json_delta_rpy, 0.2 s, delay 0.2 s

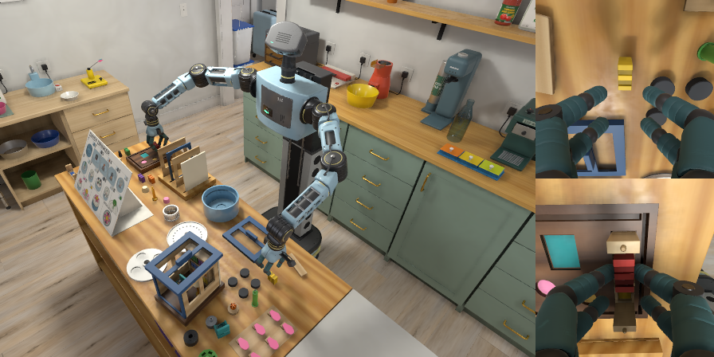R 466 -526 66, 0 5 -100, -100 -6 0, 13, tips 19 -15 132, 19 14 132, -19 25 131, -19 -25 131. L 544 441 81, 0 -13 -99, 100 2 0, 34, tips 19 25 131, 19 -25 131, -19 -25 131, -19 25 131. Base. Camera 1088 958 1100, -54 -55 -63, -73 68 4

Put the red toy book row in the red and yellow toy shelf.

{"right": {"position": {"x": -0.2, "y": 1.0, "z": -0.6}, "rotation": {"roll": 0.3, "pitch": 0.1, "yaw": 0.0}, "grip": 0.00}}
